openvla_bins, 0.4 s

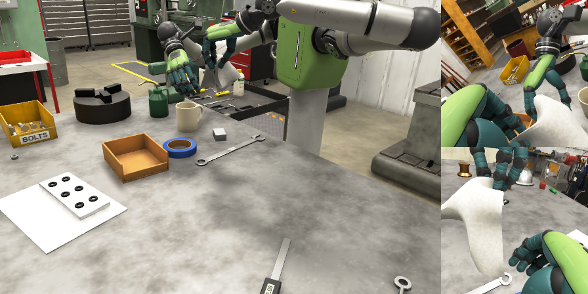R -75 -183 1067, 46 86 23, -7 30 -95, 40, tips 15 19 124, 21 74 125, 4 74 125, -12 75 122, -27 77 109. L -16 -236 947, -21 75 63, 93 35 -10, 5, tips 17 -29 125, 22 -49 125, 3 -48 126, -12 -47 122, -28 -49 109. Camera 1398, 1 -90 -43

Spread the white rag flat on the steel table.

146 114 123 127 128 128 106 128 128 128 128 128 128 128 128 128 128 128 128 128 128 128 128 128 128 128 128 128 0 128 128 128 128 128 128 128 128 128 128 128 128 128 128 128
